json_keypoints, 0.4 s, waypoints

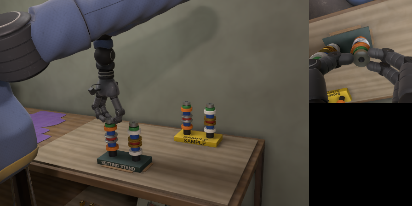R 550 -176 183, 0 1 -100, 37 93 1, 26, tips 0 -25 158, 15 23 160, -15 24 160. Base. Camera -484 -818 612, 88 38 -29, 38 -92 -5
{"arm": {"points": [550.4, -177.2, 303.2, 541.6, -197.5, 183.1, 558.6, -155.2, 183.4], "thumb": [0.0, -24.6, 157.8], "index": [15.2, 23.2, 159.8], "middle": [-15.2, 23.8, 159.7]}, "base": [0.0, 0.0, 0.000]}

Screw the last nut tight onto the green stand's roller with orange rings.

{"arm": {"points": [549.7, -174.8, 303.2, 536.6, -181.4, 183.3, 562.4, -168.7, 183.2], "thumb": [0.0, -13.2, 152.8], "index": [15.2, 12.5, 155.5], "middle": [-15.2, 11.8, 154.4]}}
